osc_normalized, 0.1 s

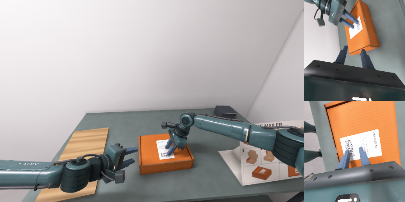R 500 -79 94, -6 37 -93, 99 14 -1, 29. L 409 84 178, 63 -57 -53, -45 29 -85, 40. Base. Head 1 30. Camera 120 0 605, 87 1 -50, 2 -100 0

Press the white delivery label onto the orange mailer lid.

[0.000, 0.000, 0.000, 0.000, 0.000, 0.000, 0.47, 0.000, 0.000, 0.000, 0.000, 0.000, 0.000, 0.27, 0.000, 0.000, 0.000, 0.000, 0.000]
